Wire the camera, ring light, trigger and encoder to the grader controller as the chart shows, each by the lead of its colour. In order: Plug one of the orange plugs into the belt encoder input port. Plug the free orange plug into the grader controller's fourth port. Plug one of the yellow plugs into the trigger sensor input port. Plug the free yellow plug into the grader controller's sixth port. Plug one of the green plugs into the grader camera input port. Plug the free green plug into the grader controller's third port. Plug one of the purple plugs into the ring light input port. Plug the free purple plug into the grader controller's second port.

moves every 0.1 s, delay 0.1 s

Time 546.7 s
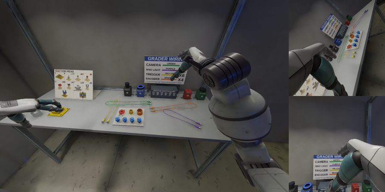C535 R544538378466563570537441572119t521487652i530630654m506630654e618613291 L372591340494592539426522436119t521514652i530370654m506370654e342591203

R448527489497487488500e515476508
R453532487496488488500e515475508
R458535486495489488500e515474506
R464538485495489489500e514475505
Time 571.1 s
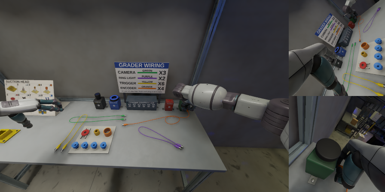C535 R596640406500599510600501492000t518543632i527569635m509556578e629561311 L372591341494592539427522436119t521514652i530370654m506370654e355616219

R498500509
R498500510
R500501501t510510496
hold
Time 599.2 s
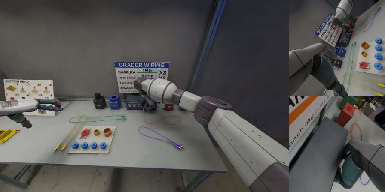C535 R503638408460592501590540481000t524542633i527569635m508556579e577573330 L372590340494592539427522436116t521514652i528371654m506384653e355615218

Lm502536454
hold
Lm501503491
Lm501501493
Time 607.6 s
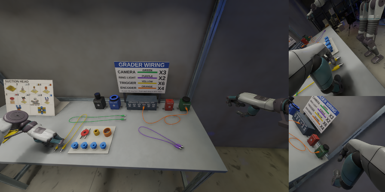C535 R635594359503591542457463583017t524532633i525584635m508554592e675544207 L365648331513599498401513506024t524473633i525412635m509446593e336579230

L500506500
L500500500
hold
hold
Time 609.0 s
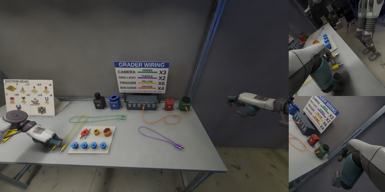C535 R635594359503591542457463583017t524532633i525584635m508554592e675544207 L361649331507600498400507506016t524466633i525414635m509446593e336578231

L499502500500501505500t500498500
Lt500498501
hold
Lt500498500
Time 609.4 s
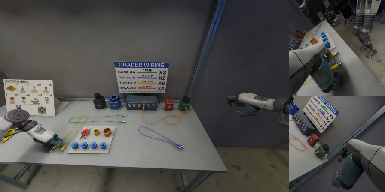C535 R635594359503591542457463583017t524532633i525584635m508554592e675544207 L360650331501600498400501506014t524464633i525414635m509446593e336576231

hold
hold
hold
hold
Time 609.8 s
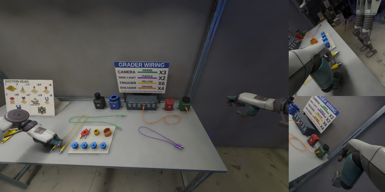C535 R635594359503591542457463583017t524532633i525584635m508554592e675544207 L360650331501600498400501506013t524462633i525414635m509446593e336576231

hold
L500500500
hold
Lt500504500
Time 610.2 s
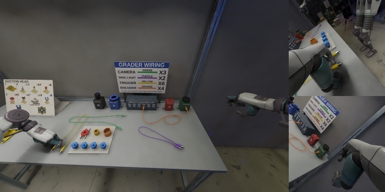C535 R635594359503591542457463583017t524532633i525584635m508554592e675544207 L360650331501600497400502506013t524462633i525414635m509446593e336576231

Lt500500499i500504499m500500498
Lt501494497i501509497m500501496
Lt501489496i502512496
Lt501490497m500500496
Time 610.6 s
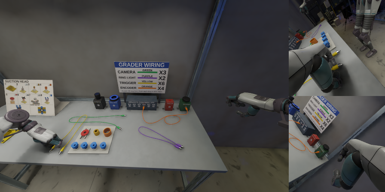C535 R635594359503591542457463583017t524532633i525584635m508554592e675544207 L360650331501600498400502506007t525460631i526420633m509446590e336576231

Lt499507503i499497503m500499503
Lt499509503i499497503
Lt499502501i500503501m500500501
Lt501492497i502510497m500500496
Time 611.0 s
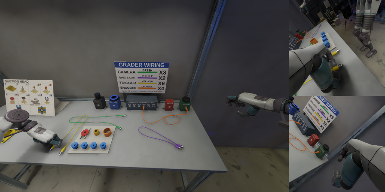C535 R635594359503591542457463583017t524532633i525584635m508554592e675544207 L360650331501600498400502506009t524462632i526421634m509446592e336576231

Lt500501501i500499501m500500501
Lt500501502i500499502
Lt500499500i500501500m500500502
Lt501492497i501508497m500500497
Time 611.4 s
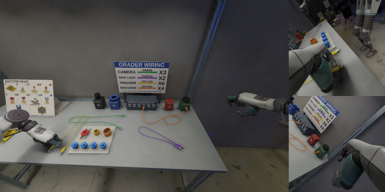C535 R635594359503591542457463583017t524532633i525584635m508554592e675544207 L360650331501600498400502506005t524460633i527425635m509446592e336576231

Lt501488495i502511495m500500496
Lm500500496
Lt501490496i502509496m500500496
Li501510496m500500496
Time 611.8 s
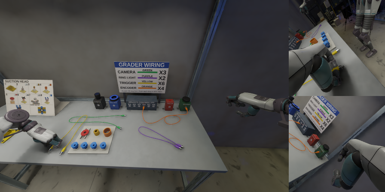C535 R635594359503591542457463583017t524532633i525584635m508554592e675544207 L360650331501600498400502506000t524456631i528428634m509446587e336576231

Lt501490496m500500496
Lm500500496
hold
Lm500500497
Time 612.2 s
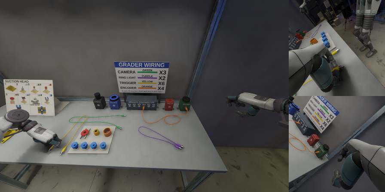C535 R635594359503591542457463583017t524532633i525584635m508554592e675544207 L360650331501600498400502506000t524456632i527429634m509446582e336576231

hold
Li502511495m500499498
hold
hold
L500499500
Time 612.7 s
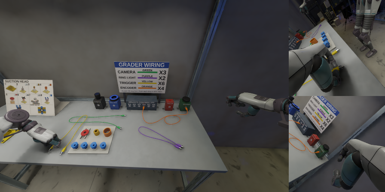C535 R635594359503591542457463583017t524532633i525584635m508554592e675544207 L360650331501600498400502506000t524456632i527429635m509445579e336576231

L500496500
L500490500
L500482501
L500471503
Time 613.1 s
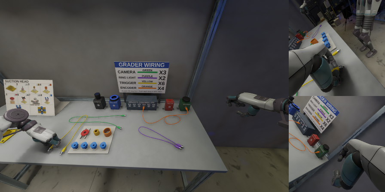C535 R635594359503591542457464583017t524532633i525584635m508554592e676544207 L360648331501600498400502506000t524456632i527429635m509445579e335575230

L502461507501499500500e495479503
L504452513501499501500e495476506
L505446518502498502500e496478509
L506443521504496504500e497480507
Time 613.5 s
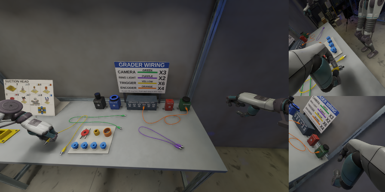C535 R635594359503591542457463583017t524532633i525584635m508554592e676544207 L361632334501600499400501506000t524456632i527429635m509445579e333566232

L507442522506494505500e497478504
L507442522508493506500e497476503
L507444523509492506500
L508443524509491506500
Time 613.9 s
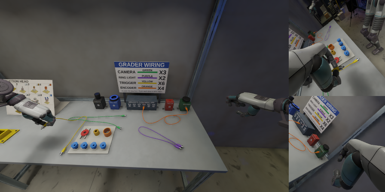C535 R635594359503591542457464583017t524532633i525584635m508554592e675544206 L364607344493600507400493497000t524456632i527429635m509445579e332557234

L508444523509490506500e501498509
L508445521510489505500e502503510
L507446519510489503500e502503511
L507443515509489501500e503503515
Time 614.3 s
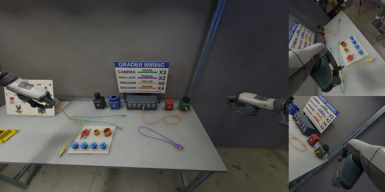C535 R635594359503591542457464583017t524532633i525584635m508554592e675544207 L366583353482597518403486481000t524456632i527429635m509445579e332555238

L508441511507489500500e503501516
L508438507507488499500e503498516
L508439502506487497500
L507438497506486496500
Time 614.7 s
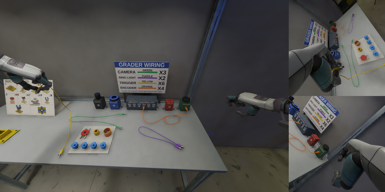C535 R635594359503591542457464583017t524532633i525584635m508554592e675544207 L369558359478594525408488463000t524456632i527429635m509445579e334555245

L507438493506484495500
L507439489506483495500
L507440487507481494500
L507439487507480493500
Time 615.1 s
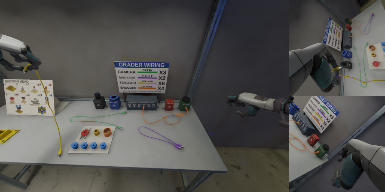C535 R635594359503591542457464583017t524532633i525584635m508554592e676544207 L372532356479594528418498442000t524456632i527429635m509445579e335552250

L507439487507479493500
L507441487506478493500
L507444488506478493500
L507449489506480493500t502490496i502511493
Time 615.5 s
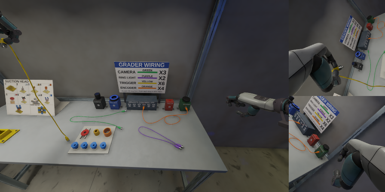C535 R635594359503591542457464583017t524532633i525584635m508554592e676544207 L375506350479593531441513420000t524456632i527429635m509445579e336547258

L506455490505481493500
L505461491504483494500e506477514
L505466493504486495500e502474503
L503472494503488496500e500475497
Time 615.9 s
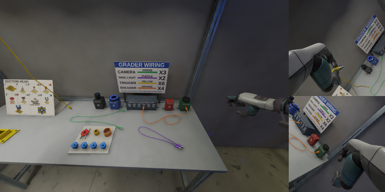C535 R635594359503591542457464583017t524532633i525584635m508554592e675544206 L378486346481593531467524409000t524456632i527429635m509445579e340539268

L502478495503490497500e500481497
L502484496502493498500e500485497
L502491498501496498500e500491498
L500495500501498499500e501496501
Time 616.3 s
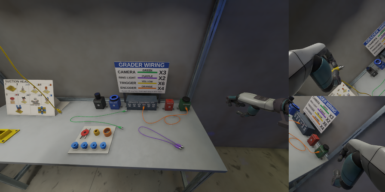C535 R635594359503591542457463583017t524532633i525584635m508554592e675544207 L379476344481593532482529406000t524456632i527429635m509445579e340530267

hold
hold
hold
hold
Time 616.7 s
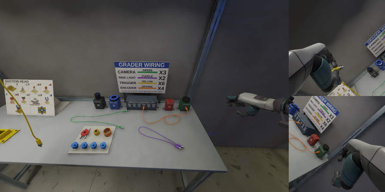C535 R635594359503591542457464583017t524532633i525584635m508554592e676544207 L379475344481593532485530406000t524456632i527429635m509445579e341529268

hold
hold
hold
hold
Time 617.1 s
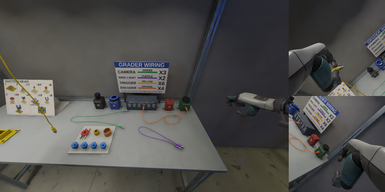C535 R635594359503591542457463583017t524532633i525584635m508554592e675544207 L379475344481593532484530406000t524456632i527429635m509445579e341529268

hold
hold
hold
hold
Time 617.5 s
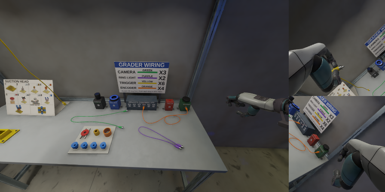C535 R635594359503591542457463583017t524532633i525584635m508554592e675544207 L379475344481593532484530406000t524456632i527429635m509445579e341529268

hold
hold
hold
hold
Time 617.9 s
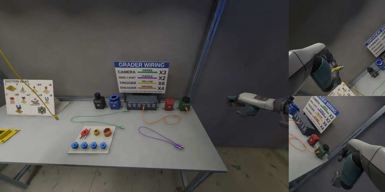C535 R635594359503591542457463583017t524532633i525584635m508554592e675544207 L379475344481593532484530406000t524456632i527429635m509445579e341529268

hold
hold
hold
hold
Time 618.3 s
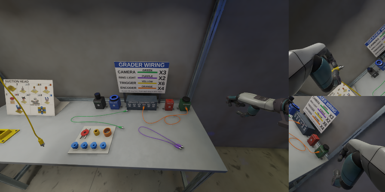C535 R635594359503591542457463583017t524532633i525584635m508554592e675544207 L379475344481593532484530406000t524456632i527429635m509445579e341529268

Lt502490497
hold
hold
hold
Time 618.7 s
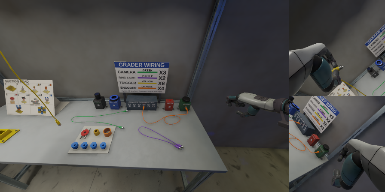C535 R635594359503591542457463583017t524532633i525584635m508554592e675544207 L379475344481593532484530406000t524456633i527429635m509445579e341529268

hold
hold
hold
hold
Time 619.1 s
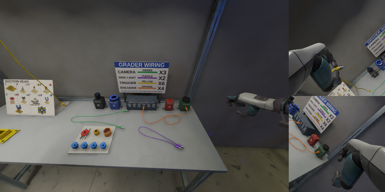C535 R635594359503591542457463583017t524532633i525584635m508554592e675544207 L379475344481593532484530406000t524456633i527429635m509445579e341529268

hold
hold
hold
hold
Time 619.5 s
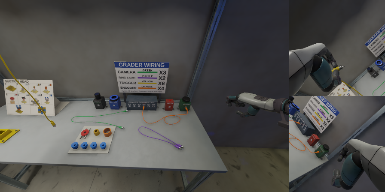C535 R635594359503591542457463583017t524532633i525584635m508554592e675544207 L379475344481593532484530406000t524456633i527429635m509445579e341529268

hold
hold
hold
hold
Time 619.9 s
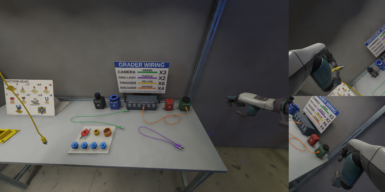C535 R635594359503591542457463583017t524532633i525584635m508554592e675544207 L379475344481593532484530406000t524456633i527429635m509445579e341529268

hold
hold
hold
hold
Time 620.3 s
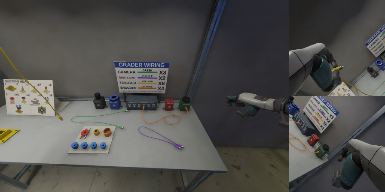C535 R635594359503591542457463583017t524532633i525584635m508554592e675544207 L379475344481593532484530406000t524456633i527429635m509445579e341529268

hold
hold
hold
hold
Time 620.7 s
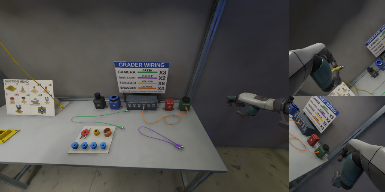C535 R635594359503591542457463583017t524532633i525584635m508554592e675544207 L379475344481593532484530406000t524456633i527429635m509445579e341529268

hold
hold
hold
hold
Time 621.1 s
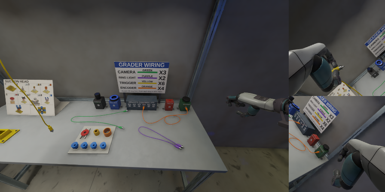C535 R635594359503591542457463583017t524532633i525584635m508554592e675544207 L379475344481593532484530406000t524456633i527429635m509445579e341529268

hold
hold
hold
hold
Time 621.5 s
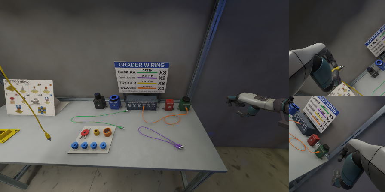C535 R635594359503591542457463583017t524532633i525584635m508554592e675544207 L379475344481593532484530406000t524456633i527429635m509445579e341529268

hold
hold
hold
hold
